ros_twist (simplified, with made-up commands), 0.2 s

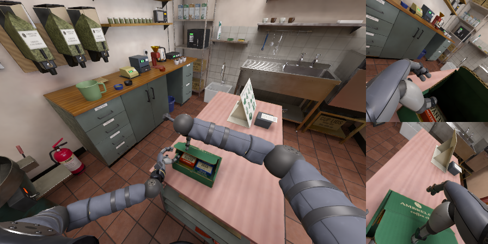R 551 60 228, 3 -1 -100, 92 -40 3, 96, tips 15 -12 123, 24 106 124, 6 106 126, -10 40 66, -21 39 60. L 530 160 121, 77 -58 -28, -60 -80 0, 46, tips 14 -17 124, 25 -78 125, 6 -79 125, -10 -41 62, -21 -39 55. Base. Camera 134 19 695, 75 17 -64, 23 -97 0

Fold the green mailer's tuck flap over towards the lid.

right_twist: {linear: {x: 0.000, y: 0.000, z: 0.000}, angular: {x: 0.00, y: 0.00, z: 0.00}}
right_gripper: {position: 0.096}
right_thumb: {thumb_x: 0.000, thumb_y: 0.000, thumb_z: 0.000}
right_index: {index_x: 0.000, index_y: 0.000, index_z: 0.000}
right_middle: {middle_x: 0.000, middle_y: 0.000, middle_z: 0.000}
right_ring: {ring_x: 0.000, ring_y: 0.000, ring_z: 0.000}
right_little: {little_x: 0.000, little_y: 0.000, little_z: 0.000}
left_twist: {linear: {x: -0.056, y: 0.054, z: -0.010}, angular: {x: 0.10, y: 0.10, z: -0.67}}
left_gripper: {position: 0.091}
left_thumb: {thumb_x: 0.002, thumb_y: 0.077, thumb_z: -0.001}
left_index: {index_x: -0.003, index_y: -0.071, index_z: -0.001}
left_middle: {middle_x: 0.000, middle_y: -0.078, middle_z: 0.001}
left_ring: {ring_x: 0.000, ring_y: 0.000, ring_z: 0.000}
left_little: {little_x: 0.000, little_y: 0.001, little_z: 0.006}
cmd_vel: {linear: {x: 0.000, y: 0.000}, angular: {z: 0.00}}
